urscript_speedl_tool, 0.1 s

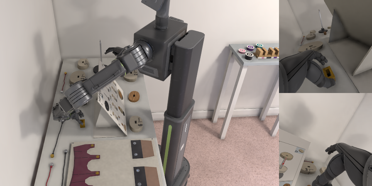R -146 881 1517, -61 79 7, -70 -58 42, 81, tips 13 -11 103, 20 89 104, 5 90 105, -8 34 56, -18 33 50. L -293 1076 1147, 49 87 9, 18 0 -98, 51, tips 13 -8 104, 20 -71 106, 5 -71 105, -8 -34 56, -18 -33 50. Base. Camera 1124, 2 60 80, 100 -4 0

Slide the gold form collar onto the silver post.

speedl(in_tool([0.000, 0.000, 0.000, 0.00, 0.00, 0.00]), a=5) # right
rq_move(0) # right
set_thumb([0.000, 0.000, 0.000]) # right
set_index([0.000, 0.000, 0.000]) # right
set_middle([0.000, 0.000, 0.000]) # right
set_ring([0.000, 0.000, 0.000]) # right
set_little([0.000, 0.000, 0.000]) # right
speedl(in_tool([-0.014, 0.002, 0.019, 0.00, 0.00, 0.00]), a=5) # left
rq_move(93) # left
set_thumb([0.000, 0.000, 0.000]) # left
set_index([0.000, 0.000, 0.000]) # left
set_middle([0.000, 0.000, 0.000]) # left
set_ring([0.000, 0.000, 0.000]) # left
set_little([0.000, 0.000, 0.000]) # left
set_base([0.000, 0.000, 0.00])
